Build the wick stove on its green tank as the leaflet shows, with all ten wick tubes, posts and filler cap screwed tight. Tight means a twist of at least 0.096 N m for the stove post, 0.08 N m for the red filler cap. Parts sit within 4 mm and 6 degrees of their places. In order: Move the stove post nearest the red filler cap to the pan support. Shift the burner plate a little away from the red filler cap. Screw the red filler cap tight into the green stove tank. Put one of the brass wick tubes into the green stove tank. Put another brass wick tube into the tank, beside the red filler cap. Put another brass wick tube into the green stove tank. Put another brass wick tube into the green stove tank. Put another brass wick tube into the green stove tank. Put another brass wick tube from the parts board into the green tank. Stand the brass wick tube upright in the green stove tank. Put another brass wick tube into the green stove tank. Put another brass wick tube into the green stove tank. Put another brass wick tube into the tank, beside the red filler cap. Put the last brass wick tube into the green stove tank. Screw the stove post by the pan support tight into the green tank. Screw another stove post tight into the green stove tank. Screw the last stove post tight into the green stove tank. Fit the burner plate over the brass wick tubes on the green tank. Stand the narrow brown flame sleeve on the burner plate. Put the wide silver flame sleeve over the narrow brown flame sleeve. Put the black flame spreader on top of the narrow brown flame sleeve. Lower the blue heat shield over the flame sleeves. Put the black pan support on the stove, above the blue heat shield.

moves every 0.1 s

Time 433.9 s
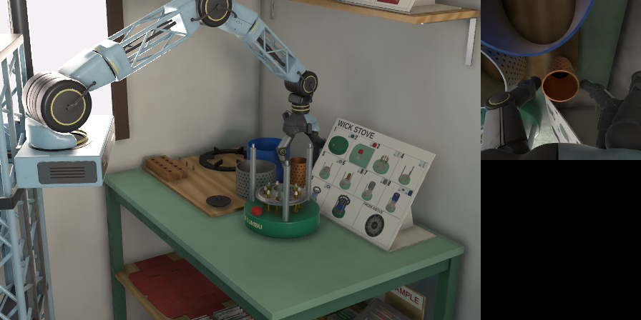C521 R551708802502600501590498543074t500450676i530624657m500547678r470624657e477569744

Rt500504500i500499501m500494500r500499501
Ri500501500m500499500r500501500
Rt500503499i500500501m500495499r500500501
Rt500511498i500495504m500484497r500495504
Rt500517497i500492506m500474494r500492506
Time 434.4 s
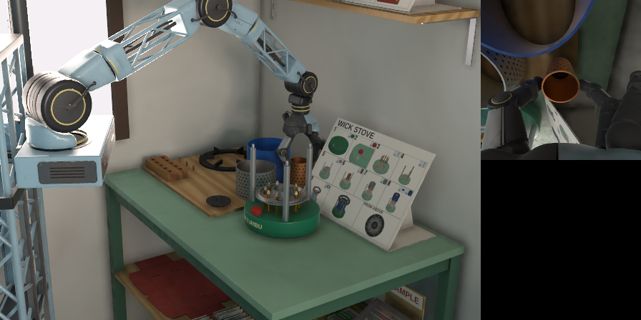C521 R552708802502600501590498543061t500456675i530621660m500540678r470621660e477570744

Rt500518497i500492506m500474494r500492506
Ri500492506r500492506
Rt500515497i500492505m500478495r500492505
R500498499t500513498i500492505m500481496r500492505
R500491499t500512499i500492505m500483497r500492505
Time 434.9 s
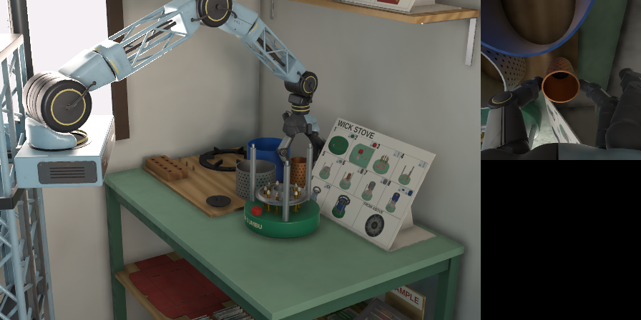C521 R552708802502600501590498543060t500457676i530609668m500540678r470609668e477569744

R499481499t500511498i500492505m500484497r500492505
R497468499t500510498i500492504m500485497r500492504
R494459497500501500500i500492504m500486497r500492504
R487453493500503500500t500509499i500493504r500493504
R480454489500504501500
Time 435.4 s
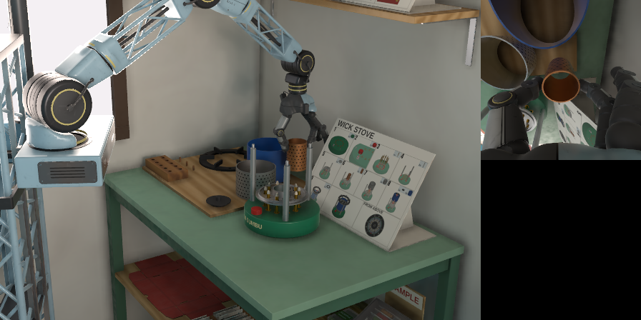C521 R549691800503600501591497541060t500457676i530598674m500540678r470598674e471556740

R473458486500505501500i500496502r500496502
R468463483499507501500
R463469480499508500500
R460473478499508500500
R460476475500509501500
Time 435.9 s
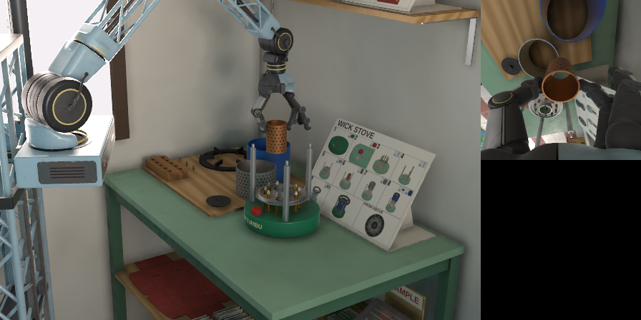C521 R529670789503600501596496528060t500457676i530594676m500540678r470594676e455534732

R462478472500510501500
R468477467499511501500
R476476462499511501500
R489475457499511501500
R501476455499511501500
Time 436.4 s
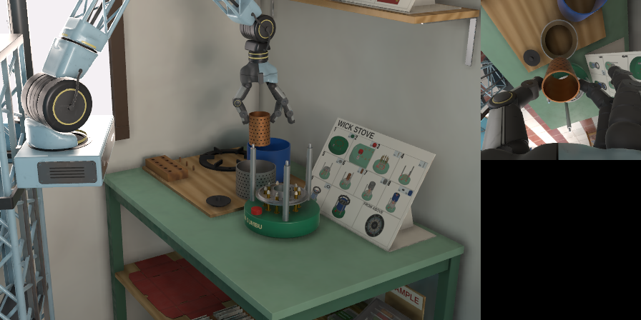C521 R517658769503600501600497507060t500457676i530594676m500540678r470594676e440517719

R512478455499511501500
R519479456500510501500
R523480456500509501500
R525481456499509501500
R523485459499509501500
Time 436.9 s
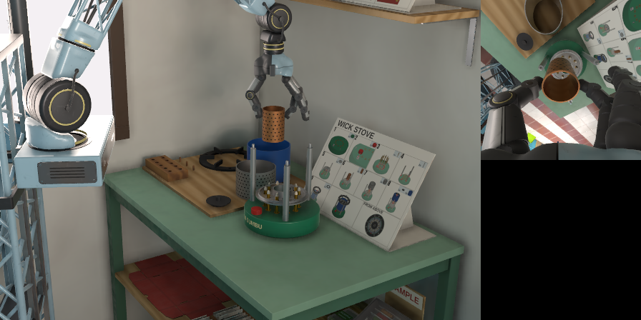C521 R528647746502600500599498489060t500457676i530594676m500540678r470594676e439512708

R521490464499508500500
R515499474500505500500
R509506485500503500500
R504506494
hold
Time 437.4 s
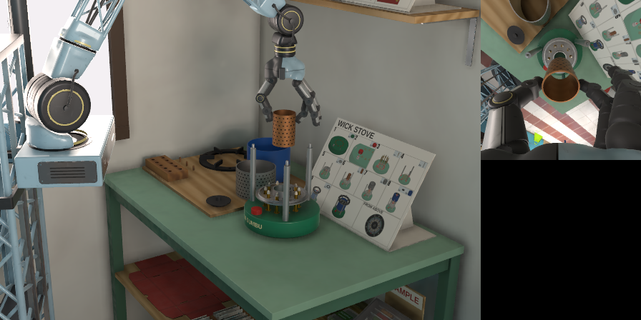C521 R534647736502600500598498482060t500457676i530594676m500540678r470594676e442512705

hold
R500507500
R500517500
R500527499
R500533498
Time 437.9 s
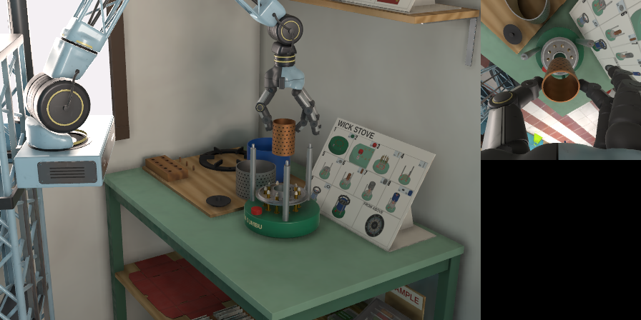C521 R534656736502600500598498482060t500457676i530594676m500540678r470594676e445514706

R499537498501500500500
R499539499
R500538498501500499500
R500535498
R499527498
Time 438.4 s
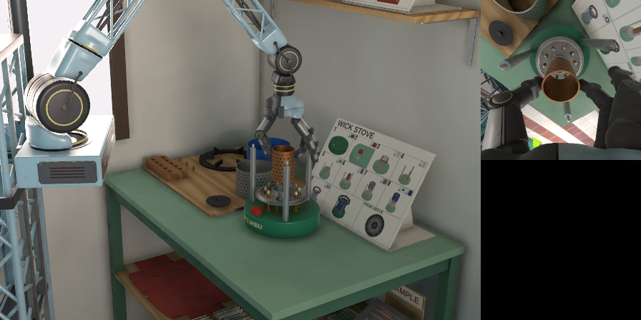C521 R533676735502600501598498482060t500457676i530594676m500540678r470594676e455522710

R499518499501500500500e509508505
R500508500
R500502500
hold
hold
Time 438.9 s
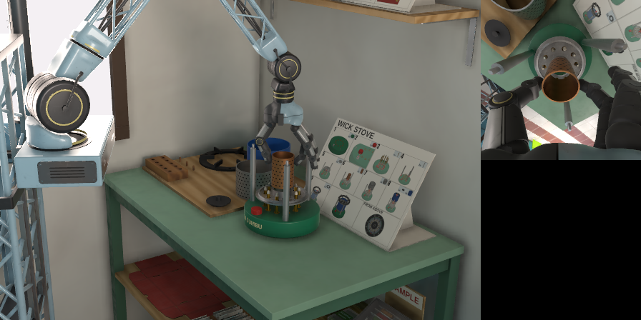C521 R533679735502600502598498482060t500457676i530594676m500540678r470594676e458524711

R500503501
R500507501
R500509501
R500508500
R500507500
